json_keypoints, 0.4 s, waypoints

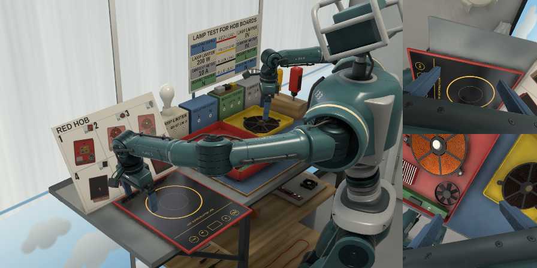R 391 -314 171, 5 6 -100, 40 -91 -3, 110. L 558 340 121, -6 -17 -98, 94 -35 0, 110. Base. Camera -119 1390 986, 37 -81 -46, -91 -41 0
{"right": {"points": [385.2, -320.9, 290.5, 365.4, -254.9, 172.8, 417.5, -373.4, 168.9]}, "left": {"points": [564.6, 359.9, 239.5, 618.6, 317.1, 121.7, 496.6, 362.1, 121.2]}, "base": [0.0, 0.0, 0.000]}

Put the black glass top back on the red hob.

{"right": {"points": [409.4, -181.7, 284.4, 373.0, -123.2, 166.8, 461.7, -217.5, 163.7]}, "left": {"points": [564.7, 360.0, 239.9, 618.6, 317.1, 122.1, 496.7, 362.1, 121.6]}, "base": [0.1, 0.0, 0.000]}
